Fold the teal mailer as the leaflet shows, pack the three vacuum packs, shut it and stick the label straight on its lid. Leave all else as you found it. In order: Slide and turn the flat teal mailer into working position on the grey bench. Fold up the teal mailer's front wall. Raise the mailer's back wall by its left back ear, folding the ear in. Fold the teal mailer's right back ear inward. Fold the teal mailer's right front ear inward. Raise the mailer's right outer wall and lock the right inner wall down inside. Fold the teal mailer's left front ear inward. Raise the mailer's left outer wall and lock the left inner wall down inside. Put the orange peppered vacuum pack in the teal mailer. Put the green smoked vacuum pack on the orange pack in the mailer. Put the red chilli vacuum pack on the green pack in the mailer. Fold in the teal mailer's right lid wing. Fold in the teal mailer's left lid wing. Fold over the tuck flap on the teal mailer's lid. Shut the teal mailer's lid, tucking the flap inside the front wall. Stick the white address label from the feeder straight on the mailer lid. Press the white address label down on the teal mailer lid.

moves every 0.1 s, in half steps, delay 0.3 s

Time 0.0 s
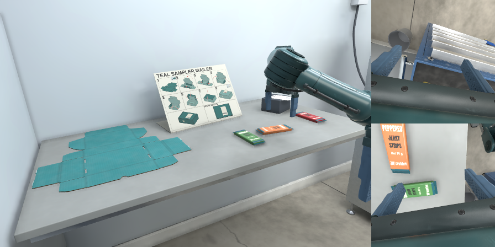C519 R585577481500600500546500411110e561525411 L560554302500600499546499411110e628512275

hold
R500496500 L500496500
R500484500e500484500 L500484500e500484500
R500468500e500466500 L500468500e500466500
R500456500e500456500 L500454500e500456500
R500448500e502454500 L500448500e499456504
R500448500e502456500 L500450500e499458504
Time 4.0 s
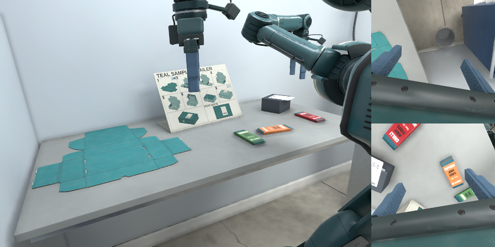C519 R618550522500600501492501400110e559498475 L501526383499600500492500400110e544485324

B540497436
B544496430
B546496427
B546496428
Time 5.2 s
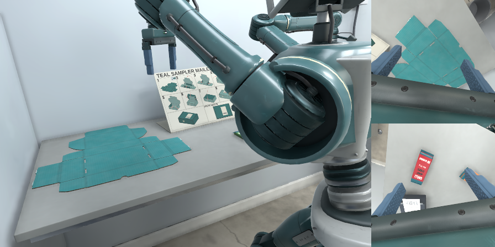C519 R647550521500600500445500417110e573498508 L477527457500600499445499417110e487485384

hold
hold
hold
Le494508501
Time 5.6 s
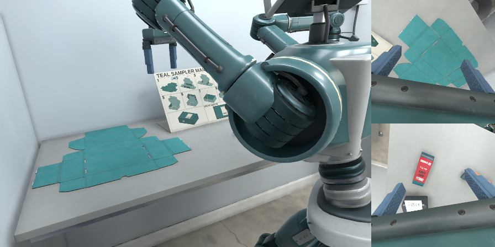C519 R648550521500600500444500417110e574498508 L478527458499600500444499417110e487485384

Le483518502
Le476526505
Le476530505
Le480532507
Le484526506
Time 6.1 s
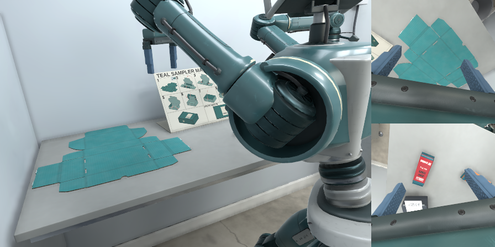C519 R647550521500600500444500417110e574498508 L478527458499600500444499417110e484489385

hold
hold
hold
L470528515507508506480
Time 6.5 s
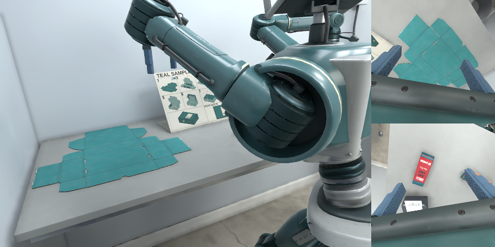C519 R647550521500600500444500417110e574498508 L477527458499600500444499417110e480494386

L437556532512516509500
L421570536514518512500
L421568536516518512500
L424568535516518512500
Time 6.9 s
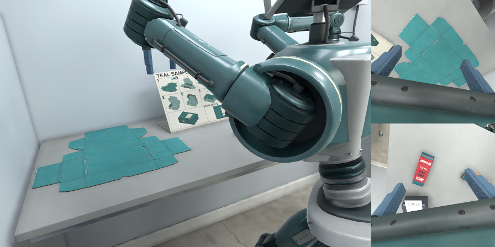C519 R648550521500600500444500417110e574498508 L473531460497600503441500419100e478497386

L422568533516518512500e480540497
L422570526516518512500e479538493
L421568520516516512500
L422568514516516512500
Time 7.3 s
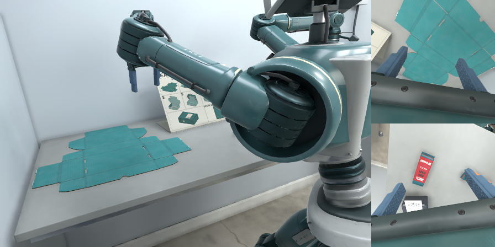C519 R647550521500600500444500417110e574498508 L456546468490598514430503428090e473506387

L422570508516518512500
L422570500516518512500
L421570493516516512500
L422568489516516512500
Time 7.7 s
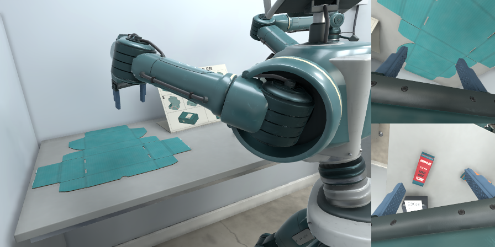C519 R647550521500600500444500417110e574498508 L439561471484595527421504438090e468517384

L425568486516516512500e483544475
L428570485516516512500
L432574485514516512500
L441582488512514511500
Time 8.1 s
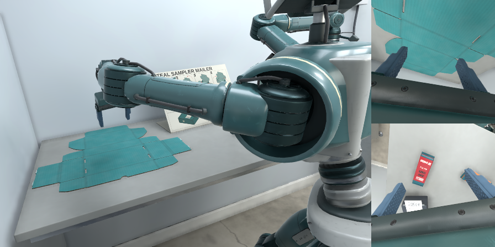C519 R647550521500600500444500417110e574499508 L422576470481590539414503450090e464528379

L457582492510510509500
L477552494505506505500
L494518499501502502500
hold
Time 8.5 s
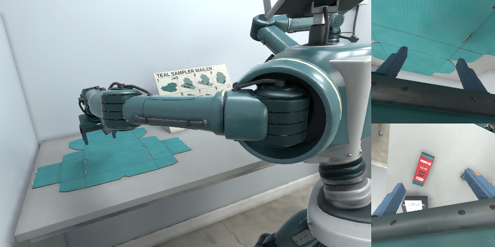C519 R647550521500600500444500417110e574499508 L409593467479584550408501460090e463541378

L500500500
hold
hold
hold
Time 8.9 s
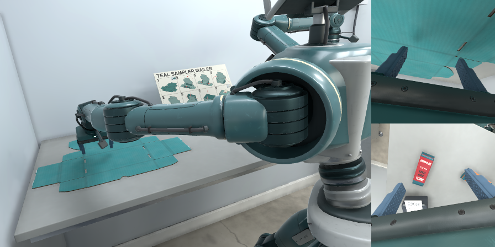C519 R647550521500600500444500417110e574499508 L407598466478583551408500462090e463543378

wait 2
R502498499
R503498495499500498500
R507496489497502495500
R510492486496502493500e496512507
R513488481496504491500e495518511
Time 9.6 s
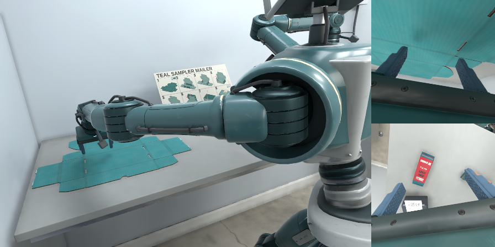C519 R648550520500600500444500417110e574499508 L407598466478583551408500462090e463543378

R516488477496504491500e495520511
R515484473495504488500e496522509
R515480471493504486500e496526509 L500500500
R516476467492506484500e495532511
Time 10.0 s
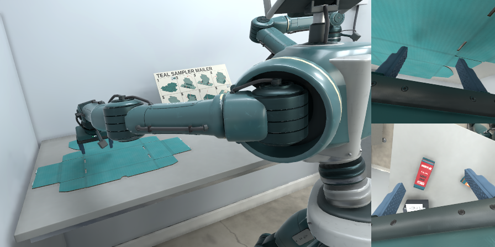C519 R650548517506600497442501418110e573502510 L407598466478583551408500462090e463542378

R517472465492506484500e497536514
R515468463490506481500e497538514
R512462460491508479500e497542514
R508458457491508477500e497546514
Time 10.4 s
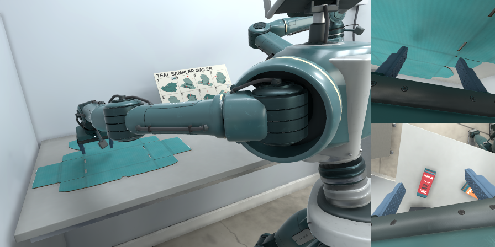C519 R653543510517598492440504420110e572509513 L407598466478583551408500462090e463542378

R504454458490508475500e499552514
R498450458490508473500e501554513
R491448459490506473500e502554511
R485446459491506471500e508556510
